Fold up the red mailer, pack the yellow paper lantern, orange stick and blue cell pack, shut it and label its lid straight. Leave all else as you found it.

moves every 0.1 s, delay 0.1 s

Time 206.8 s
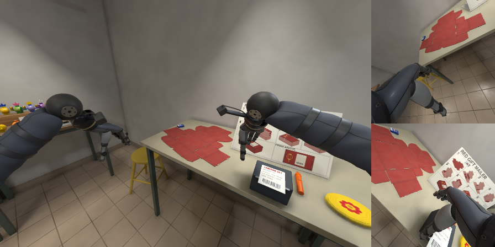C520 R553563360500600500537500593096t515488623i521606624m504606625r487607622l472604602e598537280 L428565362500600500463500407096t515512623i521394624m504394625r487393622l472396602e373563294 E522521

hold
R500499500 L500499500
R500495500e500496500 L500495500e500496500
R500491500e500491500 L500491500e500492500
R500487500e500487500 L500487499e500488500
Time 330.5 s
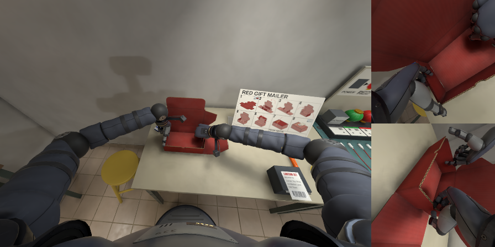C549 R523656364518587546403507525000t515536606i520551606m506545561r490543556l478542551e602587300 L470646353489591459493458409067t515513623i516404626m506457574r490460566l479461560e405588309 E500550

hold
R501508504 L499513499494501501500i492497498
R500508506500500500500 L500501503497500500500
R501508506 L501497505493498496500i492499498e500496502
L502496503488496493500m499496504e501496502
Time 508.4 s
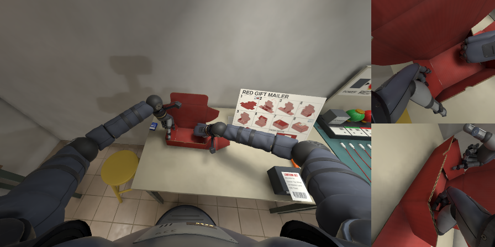C549 R522663369522588543405510528000t521534608i520547605m506546563r490545557l478542551e596592300 L477644360516585449488451414073t515512623i516393623m506456575r490460565l479461559e409595306 E500550

L496499501498492489500i497501500
L495501501498493489500i499501500
L495506501499497495500i500501500
L497511501500501502500i500501500
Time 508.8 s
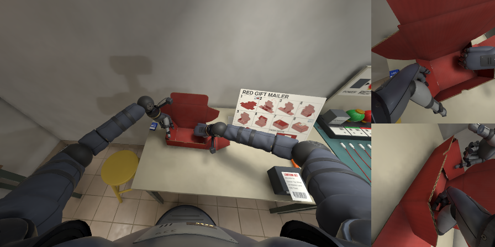C549 R522663369522588543405510528000t521534608i520547605m506546563r490545557l478542551e596592300 L477641360539578450488451414072t515512623i511394623m506456575r490460565l479461559e404598301 E500550

L499513500500504509500i500499500
Rt503525483 L498512500500507515500
L497512499500509517500i499497499
L497512500500508516500
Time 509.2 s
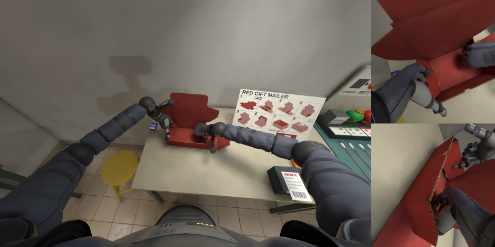C549 R523663369522588543405510528000t521534608i520547605m506546563r490545557l478542551e596592301 L476643361528582450488452413070t515512623i516397625m506457574r490460565l479461559e406597303 E500550

L496511500499504511500i496497498m500499501
Li495496498
hold
Li494495497
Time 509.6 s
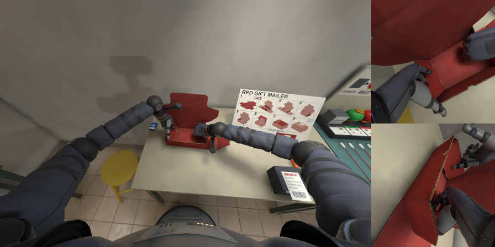C549 R522663369522588543405510528000t521534608i520547605m506546563r490545557l478542551e596592301 L476644360512587451487453413070t515512623i518397625m506457574r490460565l479461559e409595306 E500550

Li493495497m500498502
R500506502500500501500
R500503503500500500500 Li492494496
R500501503 L494508501
